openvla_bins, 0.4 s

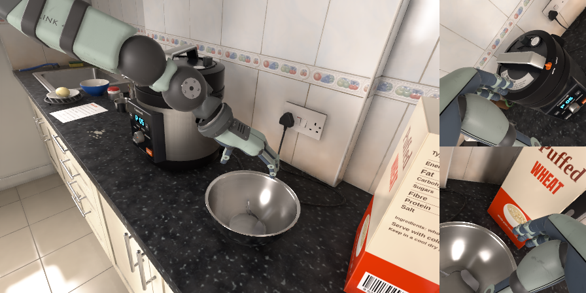R 57 33 499, 9 69 72, 97 11 -22, 81, tips 13 -11 103, 18 89 104, 4 90 105, -11 90 102. L -315 -322 508, -6 86 50, -73 31 -61, 81, tips 13 10 103, 18 -89 104, 3 -89 105, -11 -90 102. Camera 490, 5 -86 -50

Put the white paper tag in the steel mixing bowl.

done
